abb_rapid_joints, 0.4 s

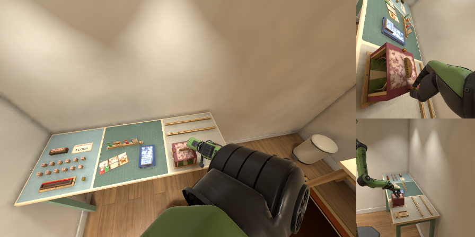R joints -31 39 102 -31 12, 334 -410 129, 11 -41 -90, 98 21 3, 1, tips 16 35 124, 17 57 125, 7 45 63, -10 43 56. Torso joints 934. Base. Head -43 49. Camera 107 -54 886, 48 -45 -76, -68 -73 0
MoveAbsJ [-31.2,39.0,101.9,-30.8,12.3], vmax, fine, tool0;
g_MoveTo 0.8;
Set_thumb [16.5,35.1,124.2];
Set_index [16.5,57.1,125.4];
Set_middle [6.7,44.8,62.9];
Set_ring [-10.1,42.8,55.5];
Set_torso [934.3];
Set_base [0.0,0.0,0.0];
Set_head [-43.2,49.1];

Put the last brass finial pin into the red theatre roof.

MoveAbsJ [-31.0,38.7,101.4,-30.4,12.0], vmax, fine, tool0;
g_MoveTo 0.0;
Set_thumb [19.0,51.2,118.8];
Set_index [18.8,41.7,119.4];
Set_ring [-10.0,42.4,55.8];
